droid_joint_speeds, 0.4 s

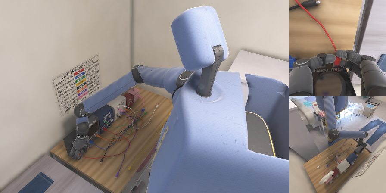R joints 56 45 -84 99 -62 -29 59, 703 -219 43, 16 11 -98, 26 95 15, 6, tips 0 -17 160, 15 4 161, -15 17 162. Torso joints 914. Base. Camera 96 514 1234, 19 -76 -61, -96 -28 4

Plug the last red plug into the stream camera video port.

[0.00, 0.00, 0.00, 0.01, 0.00, -0.01, 0.01, 1.00, 0.000, -0.021, 0.011, 0.000, 0.024, 0.011, 0.000, 0.020, 0.008, 0.000, 0.000, 0.000, 0.000]
